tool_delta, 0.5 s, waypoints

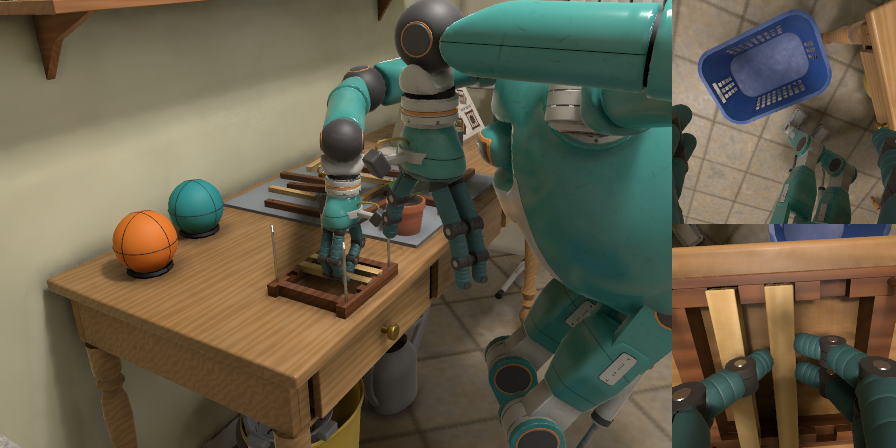R -9 482 932, -3 100 -3, -55 -4 -83, 13, tips 0 -16 145, 12 14 146, -12 14 146. L 91 295 621, 0 100 0, -50 -1 86, 126, tips 0 75 145, 12 -74 147, -12 -74 147. Base. Camera 514, -2 39 92, 100 5 0

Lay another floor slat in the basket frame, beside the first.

R500500500500500500507t500496500i500504500m500504500 B500500500
